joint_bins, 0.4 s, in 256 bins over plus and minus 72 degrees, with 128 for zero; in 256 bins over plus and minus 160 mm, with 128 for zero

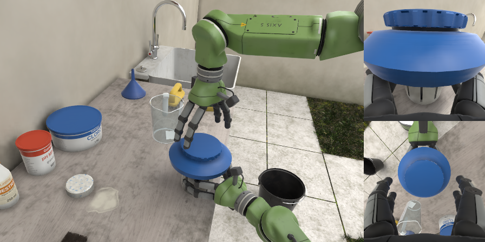R joints -39 111 -28 1 148 102 88, 569 197 202, -1 -1 -100, -17 99 -1, 126, tips 18 -74 147, 18 74 147, -18 74 147, -18 -74 147. L joints -11 -20 6 104 91 25 -13, 564 194 67, 98 17 -5, 17 -99 0, 85, tips 18 50 147, 18 -51 147, -18 -51 147, -18 50 146. Torso joints 742. Camera 99 567 608, 71 -45 -54, -51 -86 6

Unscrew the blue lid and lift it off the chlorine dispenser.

128 120 128 130 131 121 131 241 128 133 128 128 122 128 128 122 128 128 134 128 128 129 127 128 126 128 130 142 128 128 128 128 128 128 128 128 128 128 128 128 130
